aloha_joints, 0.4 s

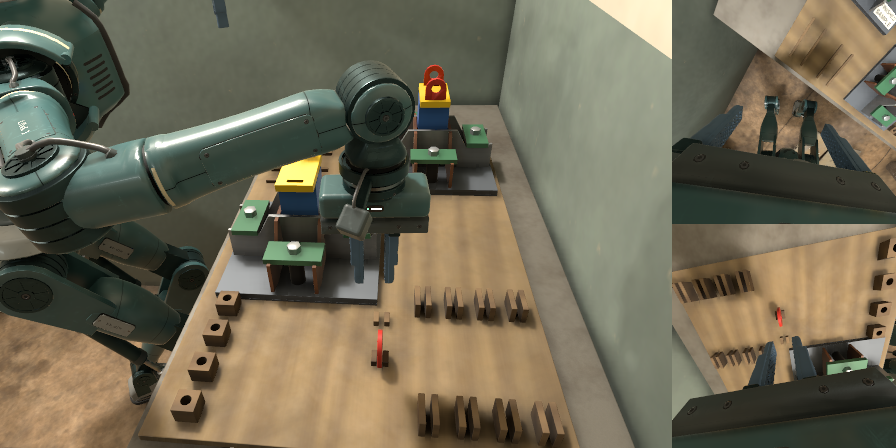R joints 91 82 -80 74 -93 101 -74, 401 -596 170, 0 0 -100, -91 41 0, 24. L joints 119 28 -84 101 -61 104 -108, 375 76 327, 0 0 -100, -11 -99 0, 110. Torso joints 322. Base. Camera 227 -968 549, 27 75 -60, 93 -37 -5
[2.069, 0.485, -1.458, 1.760, -1.062, 1.807, -1.889, 1.00, 1.590, 1.429, -1.391, 1.286, -1.622, 1.764, -1.297, 0.21, 0.322, 0.000, 0.000, 0.000]

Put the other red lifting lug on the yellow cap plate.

[2.069, 0.485, -1.458, 1.761, -1.061, 1.807, -1.889, 1.00, 1.434, 1.438, -1.451, 1.262, -1.587, 1.545, -1.259, 0.21, 0.322, 0.000, 0.000, 0.000]
